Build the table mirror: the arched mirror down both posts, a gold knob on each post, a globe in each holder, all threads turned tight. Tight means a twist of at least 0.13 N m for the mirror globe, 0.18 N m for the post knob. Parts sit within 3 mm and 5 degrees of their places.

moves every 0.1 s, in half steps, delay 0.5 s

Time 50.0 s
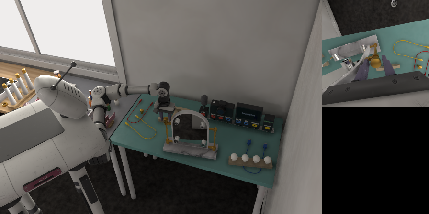C541 R485796560500600501403499523037e397750568

R500500500498370499500e498488496
R500500500500370500500
R500500500500370500500e500506503
R500498500500370500500e502502501
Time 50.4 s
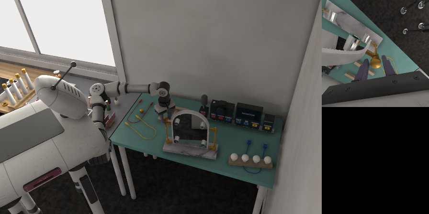C541 R485796560500600501421501439037e396744566

R500502500500370500500e500500500
R500500500500370500500e500500500
R500500500500370500500
R500500500500372500500e500508503
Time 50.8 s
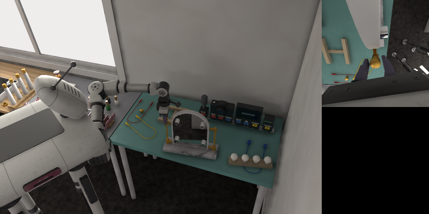C541 R485796560500600501509501400037e396739564

R500500500500370500500e500500500
R501500498500370500500e500510503
R500500500500370500500e500500500
R500500500500370500500
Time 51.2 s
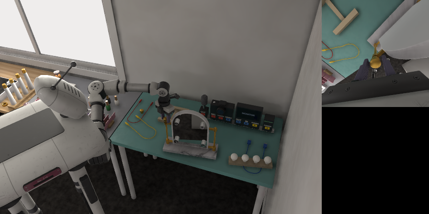C541 R485796560500600501583501444037e396739564

R500500500500396500492
R500500500500444500500
hold
hold
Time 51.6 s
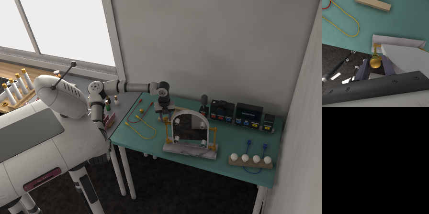C541 R485796560500600501596500530037e396740565

R500498500500500500492
hold
R500498500
hold
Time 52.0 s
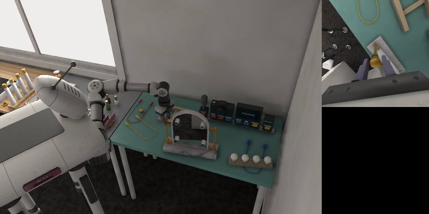C541 R485796560500600501564499577037e396736563

R500498500500500500492
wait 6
R500496500500550500500
R500496500502600501500e500534513
R500496500500628500500
R500496500500630500500
R500498500500630500500
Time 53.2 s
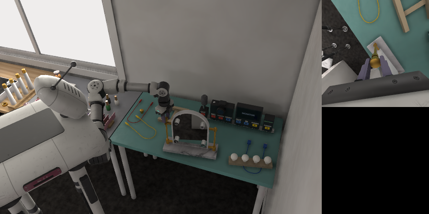C541 R485796560500600501563499577026e396736563

R500498500500630500500
R500498500500630500500
R500498500500630500500
R501498498500630500500
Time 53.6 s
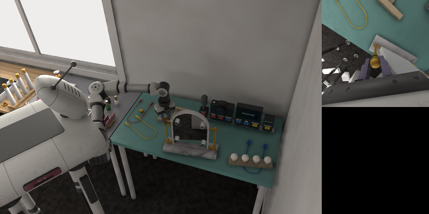C541 R485796560500600501594500534026e396742565

R501498498500630500500
R501498498500630500500e502506501
R501498498500630500500e500500500
R501498498500630500500
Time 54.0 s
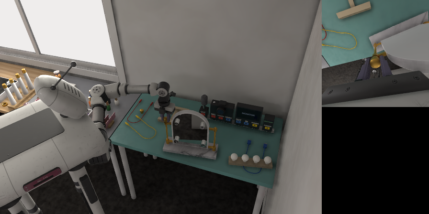C541 R485796560500600501586501448026e396748567

R501498498500630500500e502506501
R501498498500630500500e501492498
R501498498500630500500
R501498498500630500500
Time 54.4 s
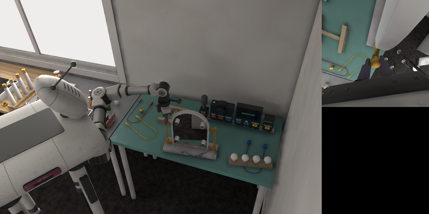C541 R485796560500600501514501401026e397753568

R501498498500630500500e501492498
R501498498500630500500e500484497
R501498498500630500500
R501498498500632500500e502506501
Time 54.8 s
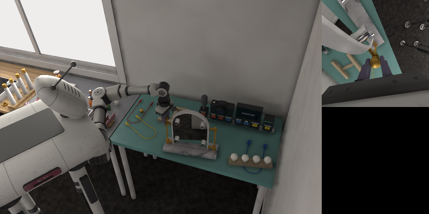C541 R485796560500600501432501427026e397753568

R501498498500632500500e501492498
R500498497500630500500
R500498497500622500510
R500498497500580500500
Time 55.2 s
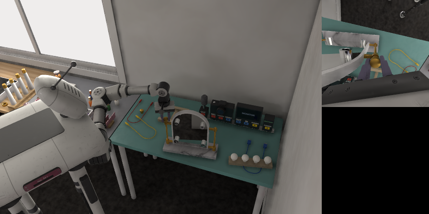C541 R485796560500600501400500507026e397753568

R501498498500534500500
hold
R500500500500492500500
R500500500500450500500
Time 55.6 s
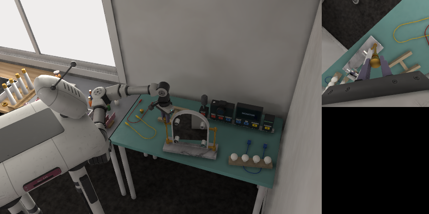C541 R485797560500600501452499588026e397754568

R498500499500404500500
R500500500500376500500
R499500502500372500500
R499500502500370500500
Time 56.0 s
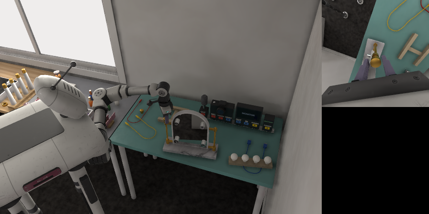C541 R486796560500600501475499597036e398755569

R500500500500370500500
R500500500500370500500e496460489
R500498500498370499500
R499498502500370500500
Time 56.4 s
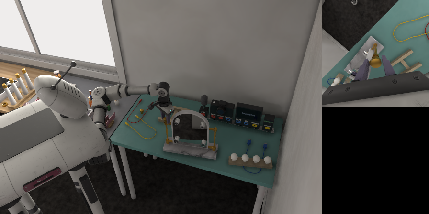C541 R486796560500600501422499563036e397750568

R500500500500370500500
R500500500500370500500e498490496
R500500500501370498500
R500500500501370498500e498510503
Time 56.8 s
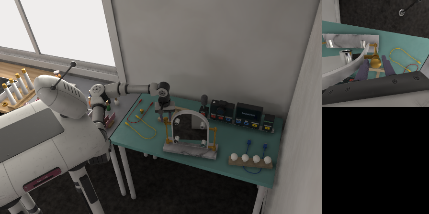C541 R486796560500600501401500490036e396745566

R500500500500370500500e499504502
R500502500498370499500e499510504
R500500500500370500500e499502502
R500498500500372500500
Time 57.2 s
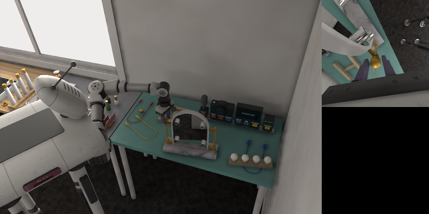C541 R485796560500600501455501411036e396739564

R501500498500372500500e500502500
R500500500500370500500e498498499
R500502500500370500500e500508503
R500498500500370500500e500500500
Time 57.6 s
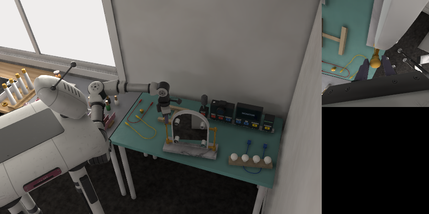C541 R485796560500600501541501409036e396740565

R500500500500370500500e500500500
R500500500500370500500e499504502
R500500500500378500492
R500500500500420500500
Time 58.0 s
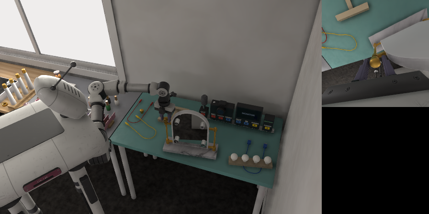C541 R485796560500600501593500464036e396740565

R500500500500466500500
hold
R500500500500500500492
hold
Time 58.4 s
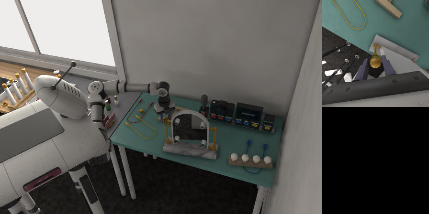C541 R485796560500600501581499559036e396740565

R500500500500508500500
R500500500500550500500e499520507
R500500500500596500492
R500500500500624500500
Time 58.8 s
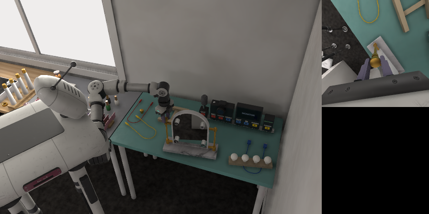C541 R485796560500600501564499577028e396738564

R500500500500628500500
R500500500500630500500
R500500500500630500500
R500500500500630500500e505536509
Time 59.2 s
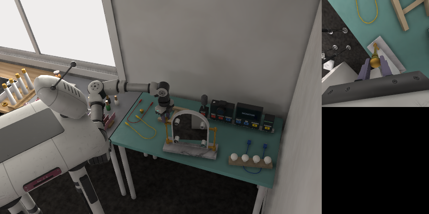C541 R485796560500600501578499562026e396741565

R502500501500630500500
R503500500500630500500
R503500500500630500500
R503500500501630498500e498496499
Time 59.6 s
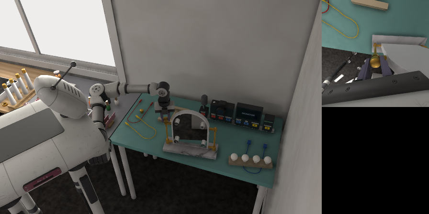C541 R485796560500600501598500479026e396748567

R503500500501630498500
R503500500500630500500
R501500498500630500500e501494498
R501500498500630500500
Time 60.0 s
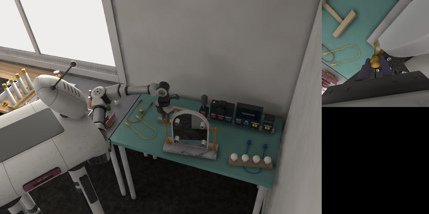C541 R485796560500600501555501416026e397753568

R501500498500630500500
R501500498500630500500e502504501
R502500497500630500500e500484497
R502500497500630500500
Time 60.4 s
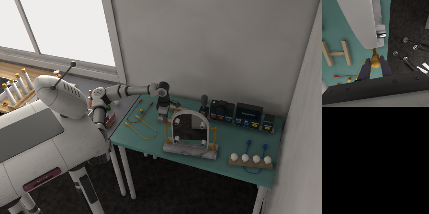C541 R485796560500600501470501405026e397754568

R501500498500630500500
R501500498500630500500e498494499
R500500497500630500500
R500500497500630500500
